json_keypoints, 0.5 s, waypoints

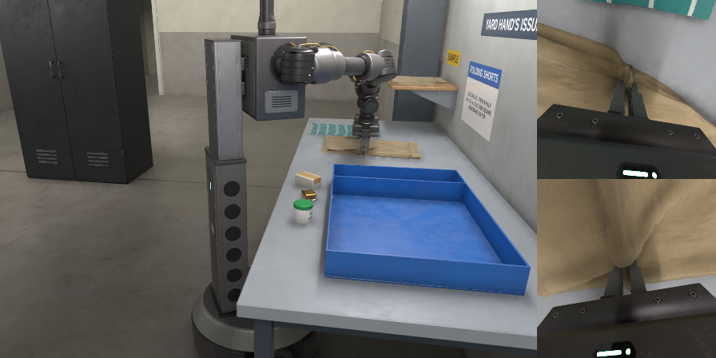R 529 89 837, 7 12 -99, 86 -50 0, 12. L 626 254 838, 7 12 -99, 86 -50 0, 8. Base. Camera -435 -1537 1359, 29 90 -34, 95 -30 0
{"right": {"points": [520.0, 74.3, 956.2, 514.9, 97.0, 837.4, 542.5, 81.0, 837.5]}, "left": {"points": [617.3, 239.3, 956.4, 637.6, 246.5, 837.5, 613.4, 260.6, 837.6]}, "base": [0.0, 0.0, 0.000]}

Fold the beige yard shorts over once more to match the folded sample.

{"right": {"points": [520.4, 74.7, 985.2, 517.2, 95.3, 866.2, 541.0, 81.5, 866.3]}, "left": {"points": [616.9, 239.3, 984.2, 637.2, 247.4, 865.4, 614.5, 260.6, 865.4]}}
